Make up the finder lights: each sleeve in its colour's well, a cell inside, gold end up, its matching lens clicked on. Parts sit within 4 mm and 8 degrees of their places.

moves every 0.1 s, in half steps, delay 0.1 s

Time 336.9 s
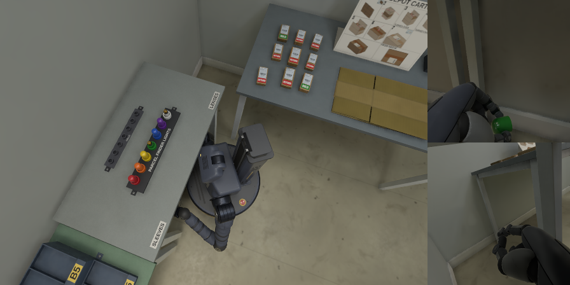C570 R443791413489559580596485524000t533578595i529610622m505541564r490537559l478538554e406845368 L407877279456573552589532531012t515473624i515437626m507455563r489457556l478458551e508882214

R519516515490508503500e499496496
R530526524485514506500e498492488
R539532528479518507500e495488497
R543536532476518504500
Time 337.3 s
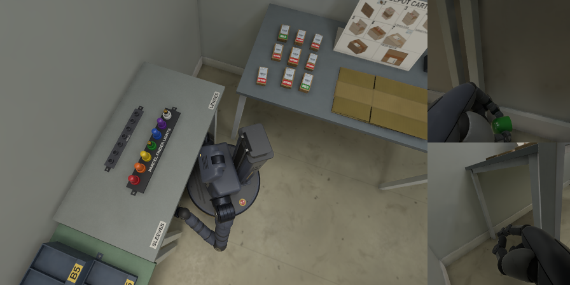C570 R449797417494567574598491516000t533578595i529610622m505541564r490537559l478538554e406844367 L407877279456573552589532531012t515473624i515437626m507455563r489457556l478458551e508882214

R545538531476516502500e495488509
R545542530476516502500e495486495
R545544528476516500500e497490505
R545546528475514496500
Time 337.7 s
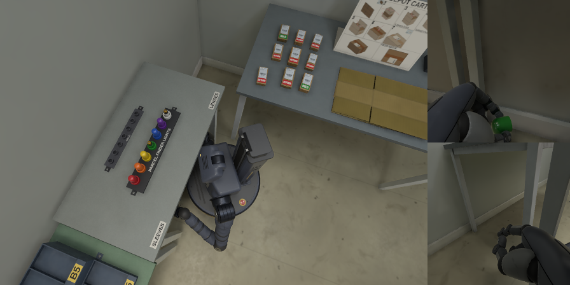C570 R457805423500578562600494507000t533578595i529610622m505541564r490537559l478538554e405841368 L407877279456573552589532531012t515473624i515437626m507455563r489457556l478458551e508882214

R544546526473512494500
R544548524472510492500
R542550522474508490500
R542550522474504490500
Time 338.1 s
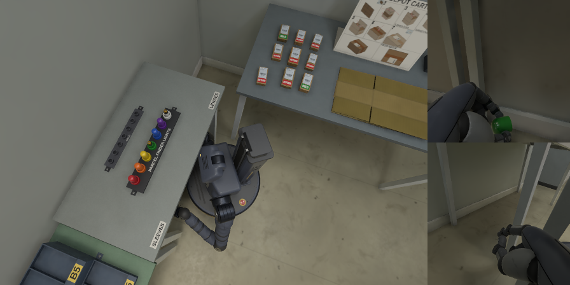C570 R467816428510589545599489500000t533578595i529610622m505541564r490537559l478538554e406843374 L407877279456573552589532531012t515473624i515437626m507455563r489457556l478458551e508882214

R542550520474502488500
R539548518474500488500
R537546517474498488500
R530536514480496489500
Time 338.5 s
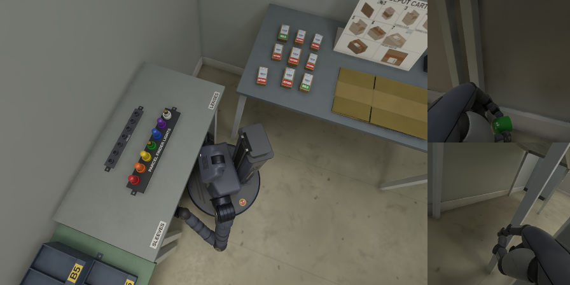C570 R476827432518595526598480502000t533578595i529610622m505541564r490537559l478538554e407846378 L407877279456573552589532531012t515473624i515437626m507455563r489457556l478458551e508882214

R520526509487496492500
R509514505493498495500
R502504502
hold
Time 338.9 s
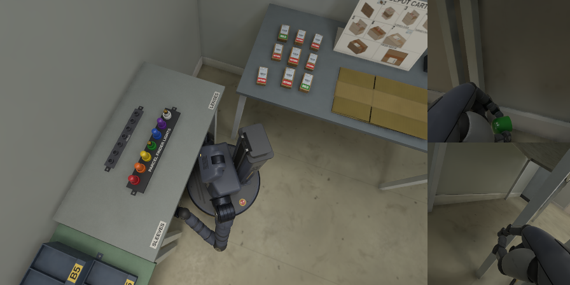C570 R480832433523596518597475506000t533578595i529610622m505541564r490537559l478538554e408848378 L407877279456573552589532531012t515473624i515437626m507455563r489457556l478458551e508882214

hold
R506508511497494496500
R514520524495488493500
R522532537492482489500
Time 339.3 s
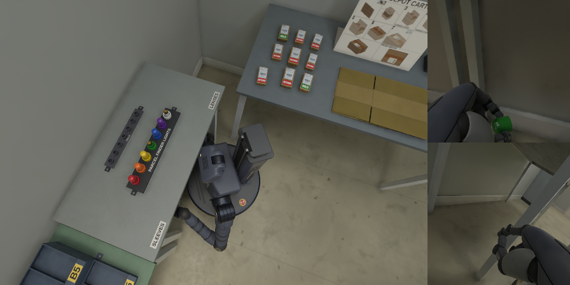C570 R482834436525595517596473511000t533578595i529610622m505541564r490537559l478538554e409849378 L407877279456573552589532531012t515473624i515437626m507455563r489457556l478458551e508882214

R527540546490478485500
R532546550487476484500
R532548552489474483500
R532548550489474483500
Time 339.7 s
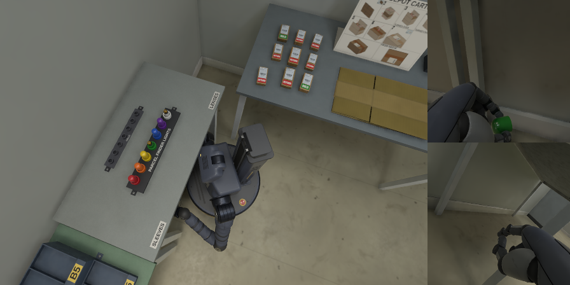C570 R488844446533593514588464530000t533578595i529610622m505541564r490537559l478538554e412855380 L407877279456573552589532531012t515473624i515437626m507455563r489457556l478458551e508882214

R530550548487474484500
R528550548486474486500
R522550549486474488500
R516550550486472488500
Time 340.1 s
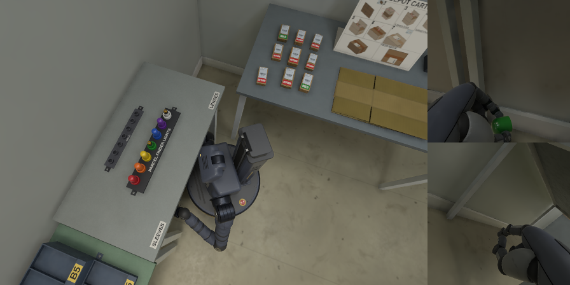C570 R494855457540591512577460550000t533578595i529610622m505541564r490537559l478538554e416860382 L407877279456573552589532531012t515473624i515437626m507455563r489457556l478458551e508882214

R511548547484474490500e522526511
R506538538487480494500
R502526528491484495500
R500514514
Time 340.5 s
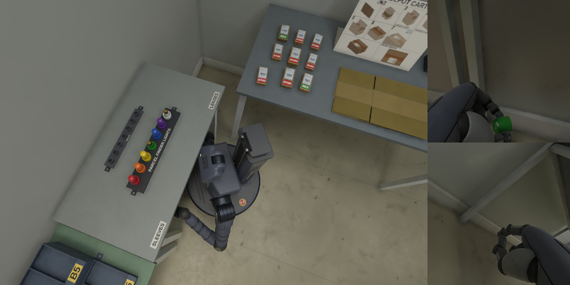C570 R496863465544589510565461565000t533578595i529610622m505541564r490537559l478538554e419864384 L407877279456573552589532531012t515473624i515437626m507455563r489457556l478458551e508882214

hold
hold
hold
R500510510496494499500
R497522523491486497500
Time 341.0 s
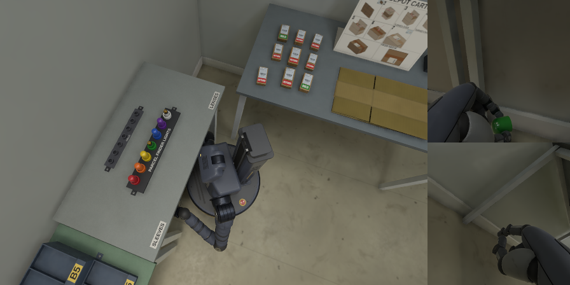C570 R496865467544589509562462569000t533578595i529610622m505541564r490537559l478538554e420865385 L407877279456573552589532531012t515473624i515437626m507455563r489457556l478458551e508882214

R493536535487480496500
R490546542483476496500
R487552547481472497500
R485552547482472499500
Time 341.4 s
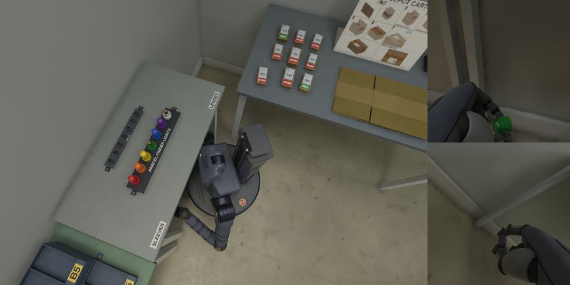C570 R493875476546589506547470583000t533578595i529610622m505541564r490537559l478538554e423867388 L407877279456573552589532531012t515473624i515437626m507455563r489457556l478458551e508882214

R481556545484472500500
R477556546484470500500
R473558547484470502500
R470560545487470506500
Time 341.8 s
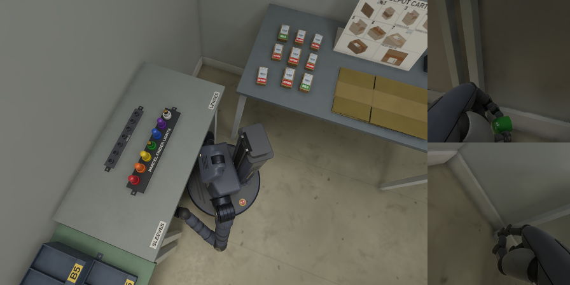C570 R488886485544590505530481593000t533578595i529610622m505541564r490537559l478538554e427870392 L407877279456573552589532531012t515473624i515437626m507455563r489457556l478458551e508882214

R467562546489470508500
R464560544491470509500
R469550535494476511500
R478538526498484510500
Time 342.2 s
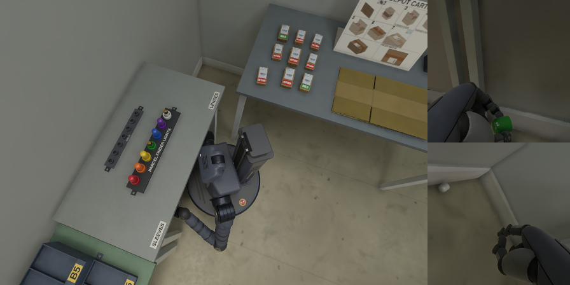C570 R481899494537593506510489599000t533578595i529610622m505541564r490537559l478538554e431872396 L407877279456573552589532531012t515473624i515437626m507455563r489457556l478458551e508882214

R488520514499492506500
hold
hold
hold
R493512507501496504500
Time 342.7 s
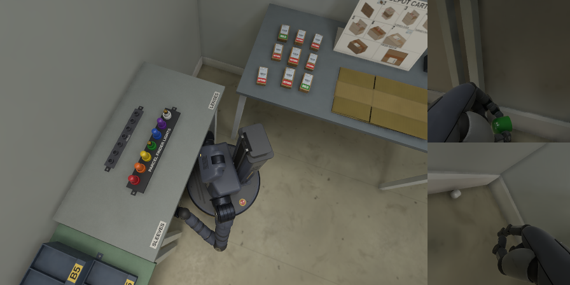C570 R479902496535594507507490599000t533578595i529610622m505541564r490537559l478538554e432873397 L407877279456573552589532531012t515473624i515437626m507455563r489457556l478458551e508882214

R482526517502490510500
R474540526502486516500
R468548531503486522500
R465548534504488526500
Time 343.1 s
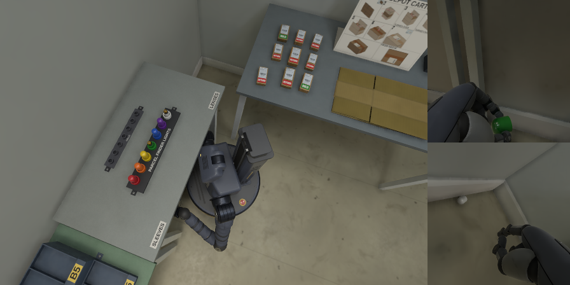C570 R474908500526596510500490599000t533578595i529610622m505541564r490537559l478538554e436874399 L407877279456573552589532531012t515473624i515437626m507455563r489457556l478458551e508882214

R466542531506490527500
R470534527508492527500
R471530525509496529500
R475526524509498529500
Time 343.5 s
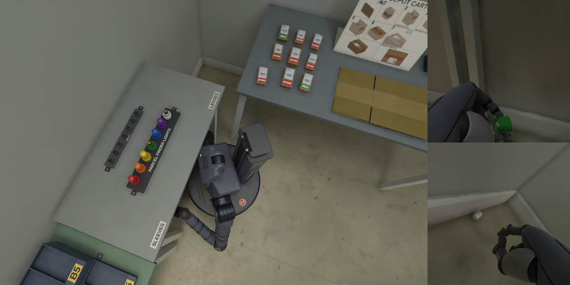C570 R466917506505599515496485599000t533578595i529610622m505541564r490537559l478538554e440876402 L407877279456573552589532531012t515473624i515437626m507455563r489457556l478458551e508882214

R479522521508500527500
R484514517508500523500 Lt503488497i502511497
R490510512505500517500
R495504507
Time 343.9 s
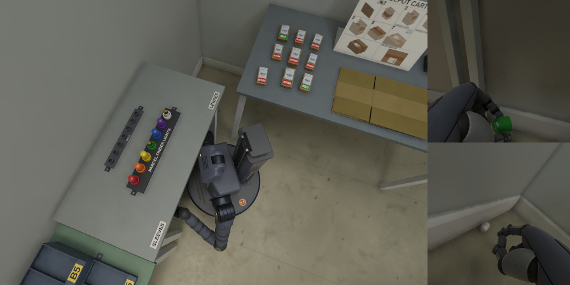C570 R461921511486597520499480598000t533578595i529610622m505541564r490537559l478538554e443877404 L407877279456573552589532531012t516473624i515437626m507455563r489457556l478458551e508882214

hold
hold
hold
Ri496503499m501500503 Lt500488497
hold
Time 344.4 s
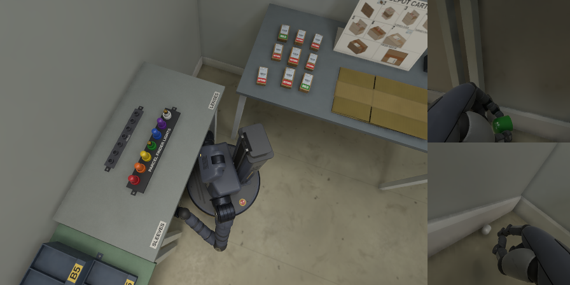C570 R461922511484597520500479598000t533578595i528610622m506541564r490537559l478538554e443876404 L407877279456573552589532531012t517473624i516437626m507455563r489457556l478458551e508882214

Ri496503499m500500503
Ri497503499m500500503
Rm499500504
Ri499502499
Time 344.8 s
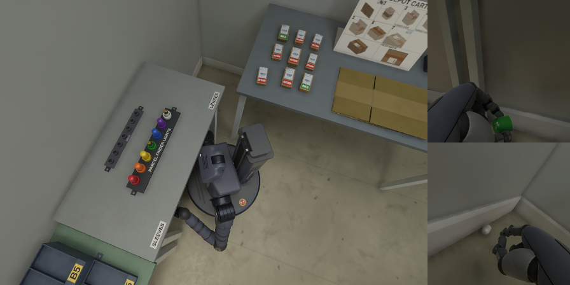C570 R461922511484597520500480598000t533578595i523615620m506540569r490537559l478538554e443876404 L407877279456573552589532531012t516473624i516437626m507455563r489457556l478458551e508882214

Ri500503499m500500504
Ri500502499m500501504
Ri500502499m500501504
Ri500503498m500501504
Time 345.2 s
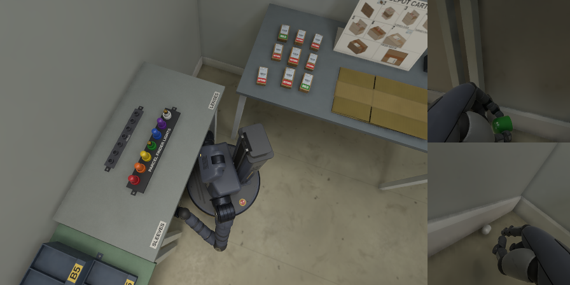C570 R461922511484597520500480598000t533578595i523617619m505541575r490537559l478538554e443876404 L407877279456573552589532531012t516473624i516437626m507455563r489457556l478458551e508882214

Ri500502499m500501504
Rm500501504
R498502500m500501504
R497504507m500501504
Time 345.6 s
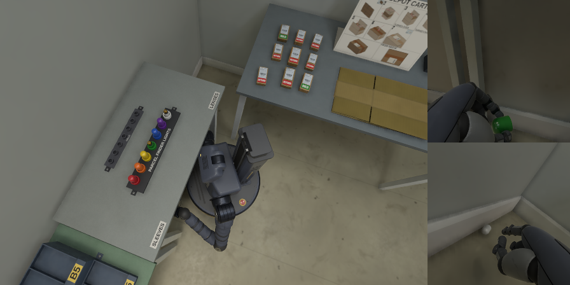C570 R461922511484597520500479598000t533578595i523619618m505542579r490537559l478538554e443876404 L407877279456573552589532531012t516473624i516437626m507455563r489457556l478458551e508882214

R494506515i500501500m500501504
R493508523500502500500m500502504
R490512528m500502504
R489514532i500501499m500502504
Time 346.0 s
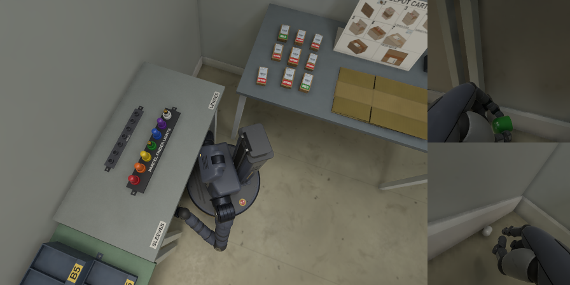C570 R459924516484597520500480598000t533578595i523619618m505544584r490537559l478538554e444875408 L407877279456573552589532531012t516473624i516437626m507455563r489457556l478458551e508882214

R487514532m500502504
R489512532502502500500m500502504
R488514530i500503499m500502504
R488514530500502502500m500502504
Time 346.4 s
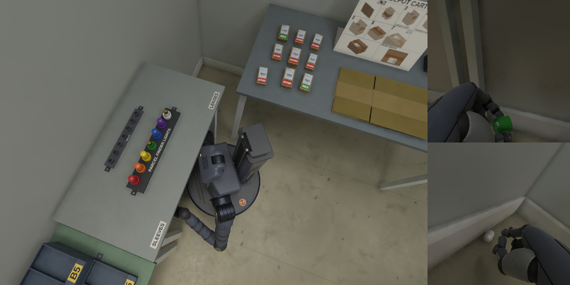C570 R456927523485597521501479598000t533578595i523618619m505546589r490537559l478538554e447873413 L407877279456573552589532531012t516473624i516437626m507455563r489457556l478458551e508882214

R488514530m500503504
R486514530m500503504
R484514529m500503504
R487512522m499503504e519494519
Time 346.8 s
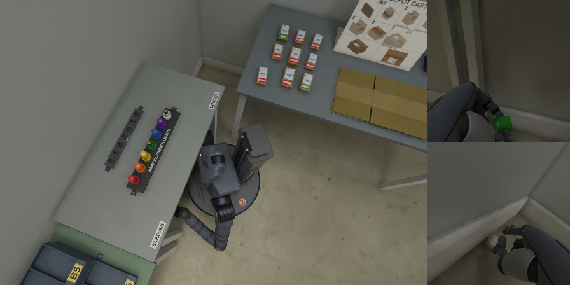C570 R453930529484597521502479598000t533578595i523620617m505550595r490537559l478538554e451870420 L407877279456573552589532531012t516473624i516437626m507455563r489457556l478458551e508882214

R490508516m499503503e518500511
R495504509m499503503
Rm499503503
Rm499503503
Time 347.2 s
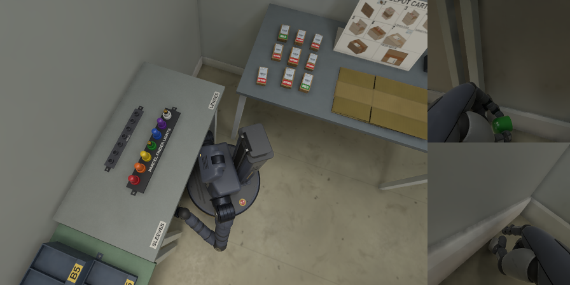C570 R452932531484597521502479598000t533578595i523620617m504554599r490537559l478538554e453870421 L407877279456573552589532531012t516473624i516437626m507455563r489457556l478458551e508882214

Rm499504503
Rm499504503
Rm499504503
Rm500504503
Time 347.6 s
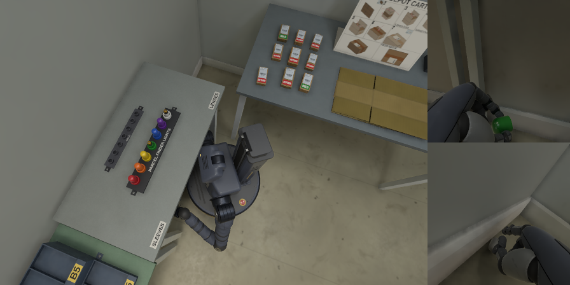C570 R452932531484597521502479598000t533578595i523620617m503558603r490537559l478538554e453870421 L407877279456573552589532531012t516473624i516437626m507455563r489457556l478458551e508882214

Rm500504503
Rm500504503
Rm500504503
Rm500505503
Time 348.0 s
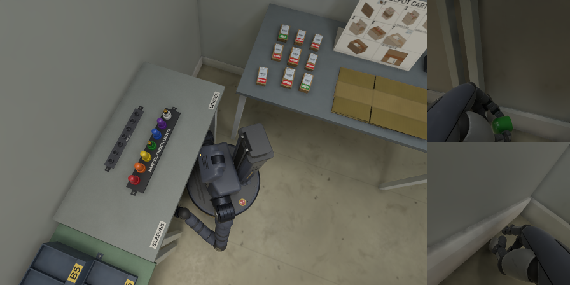C570 R452932531484597521502479598000t533578595i523620617m503564607r490537559l478538554e453870421 L407877279456573552589532531012t516473624i516437626m507455563r489457556l478458551e508882214

Rm500505503
Rm501505502
Rm501505502
Rm501505502
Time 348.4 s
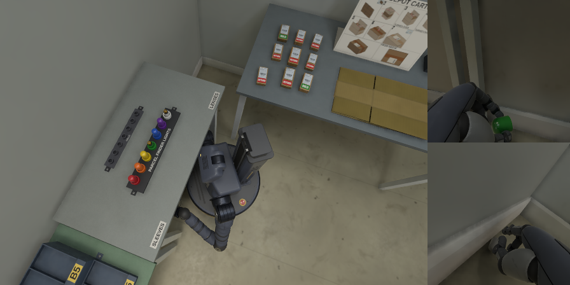C570 R452932531484597521502479598002t533578595i523620617m504570610r490537559l478538554e453870421 L407877279456573552589532531012t516473624i516437626m507455563r489457556l478458551e508882214

Rm501505502
Rm501505502
Rm501505502
Rm500505502
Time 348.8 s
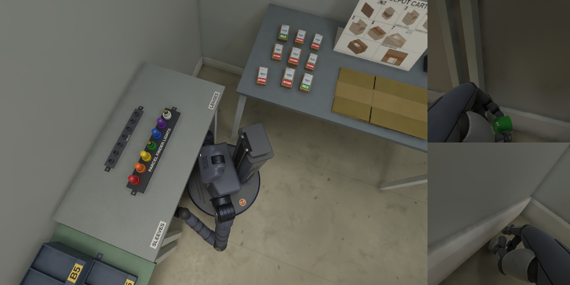C570 R452932531484597521502479598006t533578595i523620617m505577613r490537559l478538554e453870421 L407877279456573552589532531012t516473624i516437626m507455563r489457556l478458551e508882214

Rm500505502
Rm500505501
Rm500506501
Rm500506501
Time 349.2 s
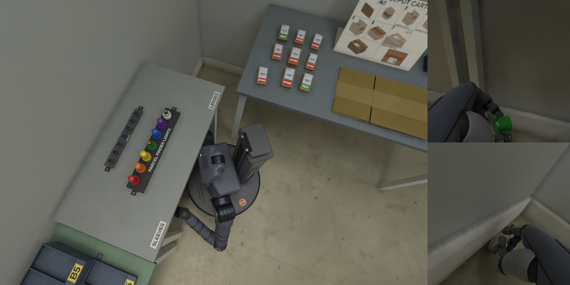C570 R452932531484597521502479598009t533578595i523620617m505583614r490537559l478538554e453870421 L407877279456573552589532531012t516473624i516437626m507455563r489457556l478458551e508882214

Rm500506501
Rm500506501
Rm500506501
Rm500506501
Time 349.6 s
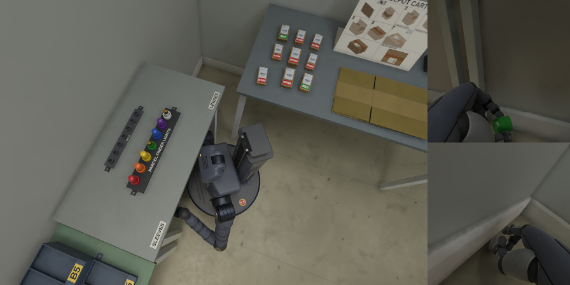C570 R452932531484597521502479598012t533578595i523620617m505591616r490537559l478538554e453870421 L407877279456573552589532531012t516473624i516437626m507455563r489457556l478458551e508882214

hold
Rm500503501
Rm500503501
hold
Rm500502501
Rm500502501
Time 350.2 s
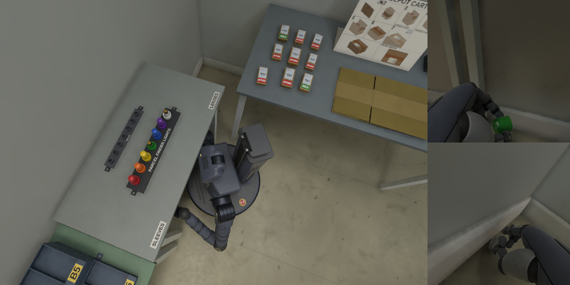C570 R452932531484597521502479598016t533578595i523620617m505599619r490537559l478538554e453870421 L407877279456573552589532531012t516473624i516437626m507455563r489457556l478458551e508882214

Rm500502501
Rm500502501
Rm500502501
Rm500502501
Rm500502501
Rm500502501
Rm500502501
Rm500502501
Rm500503500
Rm500503500
hold
Rm500502501
hold
